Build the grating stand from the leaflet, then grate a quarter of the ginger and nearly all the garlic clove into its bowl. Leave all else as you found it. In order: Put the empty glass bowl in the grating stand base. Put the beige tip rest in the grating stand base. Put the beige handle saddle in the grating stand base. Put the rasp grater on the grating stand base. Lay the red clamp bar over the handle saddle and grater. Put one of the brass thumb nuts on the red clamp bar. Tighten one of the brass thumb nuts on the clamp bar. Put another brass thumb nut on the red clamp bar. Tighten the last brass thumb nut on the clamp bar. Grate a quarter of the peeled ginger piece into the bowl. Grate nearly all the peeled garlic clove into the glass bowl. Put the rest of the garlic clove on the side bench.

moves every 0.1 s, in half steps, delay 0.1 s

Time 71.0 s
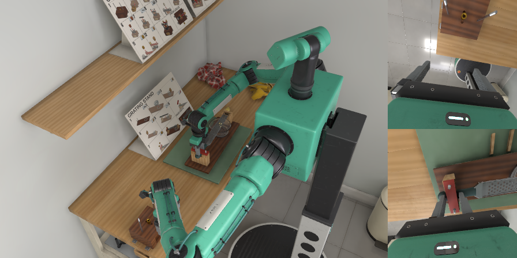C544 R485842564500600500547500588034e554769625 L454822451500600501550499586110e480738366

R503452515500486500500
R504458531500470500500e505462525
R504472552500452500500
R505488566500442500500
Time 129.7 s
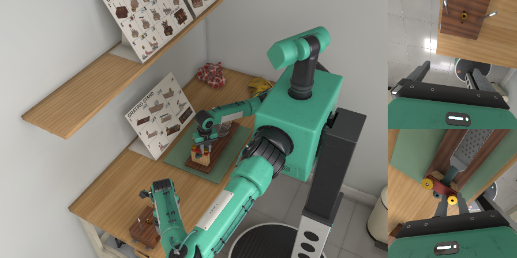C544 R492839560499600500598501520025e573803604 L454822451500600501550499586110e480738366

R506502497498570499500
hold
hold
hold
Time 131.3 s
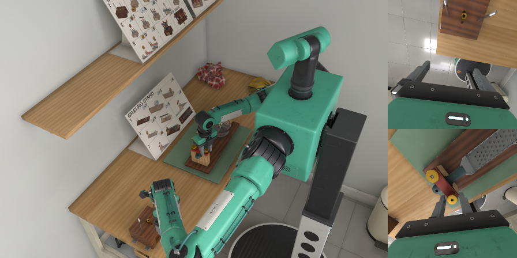C544 R493840559500600500575500566035e570798610 L454822451500600501550499586110e480739366

R502498501497388501500
R502498501500388500500
R502498501500388500500
R502498501500388500500
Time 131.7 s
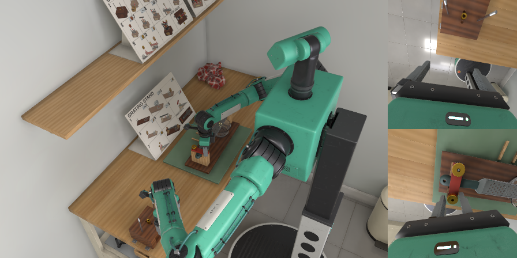C544 R493840559500600500513500599035e566789618 L454822451500600501550499586110e480739366

R503498499498390499500e476456523
R503498499498390499500
R504498502500388500500
R504498502500388500500
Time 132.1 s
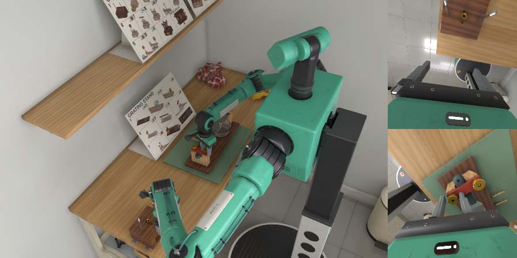C544 R492840559500600500437500578035e562780623 L454822451500600501550499586110e480738366

R502496501498388499500
R502498501497390501500
R502498501499390502500
R504498502500388500500e476460510
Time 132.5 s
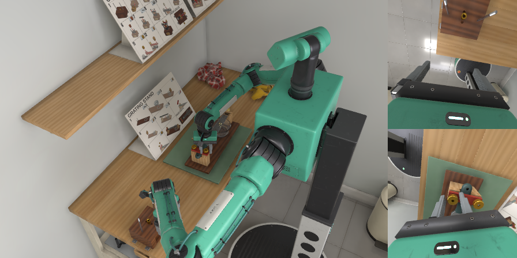C544 R493840559500600500400500497035e558772626 L454822451500600501550499586110e480738366

R503498499500388500500
R502498501500388500500
R503498499500388500500
R502496501498388499500
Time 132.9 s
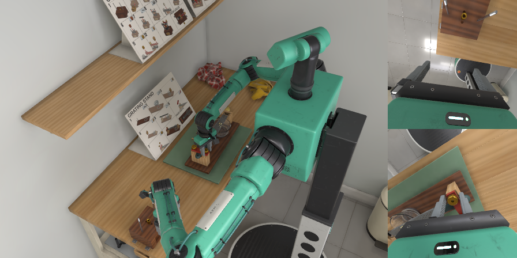C544 R493840559500600500427500432035e554764628 L454822451500600501550499586110e480739366

R503498499497388501500
R502498501499388502500
R503498499500412500500
R503494499500456500500e488482498
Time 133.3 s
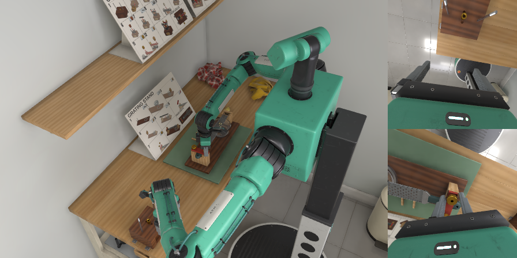C544 R493840559500600500500500400035e550758629 L454822451500600501550499586110e480739366

hold
hold
hold
R504498502500500500494
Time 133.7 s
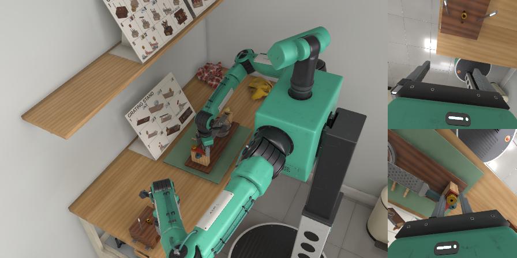C544 R493839559500600500529500404035e549755629 L454822451500600501550499586110e480738366

hold
R503498499500500500494
hold
R504498497500500500494
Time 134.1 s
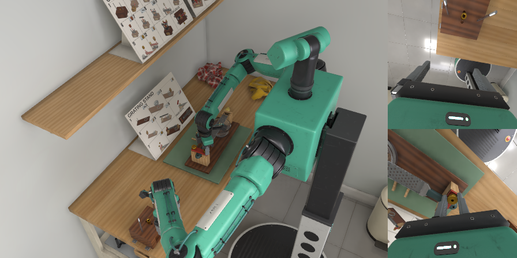C544 R493839560500600500529500404025e549755629 L454822451500600501550499586110e480738366

hold
R504498497498500499494
hold
hold
R504498497499544502500
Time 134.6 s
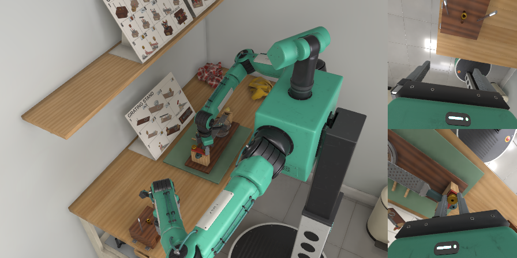C544 R493839560500600500529500404025e549755629 L454822451500600501550499586110e480738366

R504498497499588502500
R504498497500608500500
R504498497500610500500
R504498497500610500500
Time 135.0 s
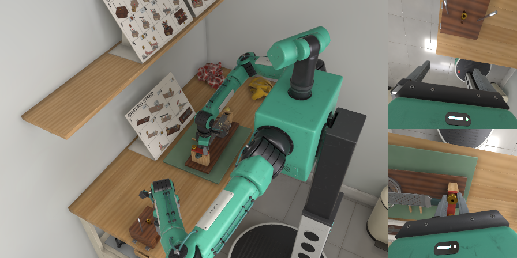C544 R493839559500600500480500402025e551760629 L454822451500600501550499586110e480738366

R503498499500608500500e514530494
R503498499500610500500
R504498500500610500500
R504498500500608500500
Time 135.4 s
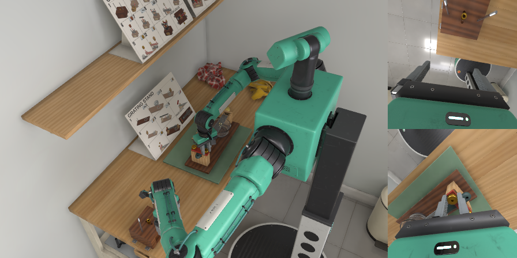C544 R492839559500600500411500454025e555766628 L454822451500600501550499586110e480738366

R504498500500608500500
R504498500500610500500
R504498500500610500500e514532487
R504498500501608498500
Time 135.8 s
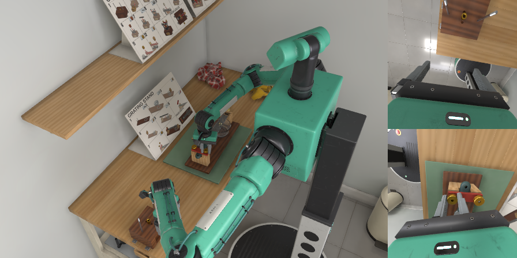C544 R492839559499600499405500531025e559774625 L454822451500600501550499586110e480738366

R506498501501608498500
R506498501500610500500
R504498500500610500500
R504498500500608500500
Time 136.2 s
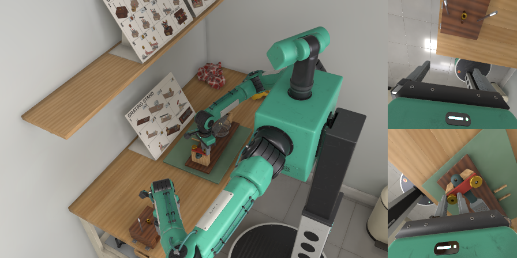C544 R492839559499600500446500584025e563782622 L454822451500600501550499586110e480738366

R505498498500608500500
R505498498500608500500e515536472
R505498498500608500500
R505498498500608500500
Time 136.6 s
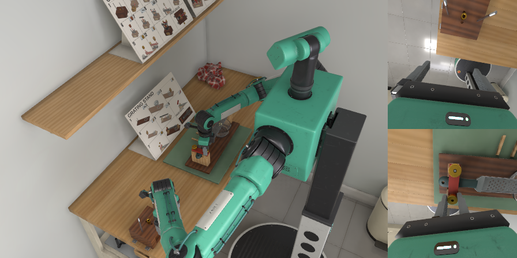C544 R492839559499600500522500598025e567790617 L454822451500600501550499586110e480738366

R505498498500608500500
R504498497500608500500
R504498497500608500500e514540457
R504498497500608500500
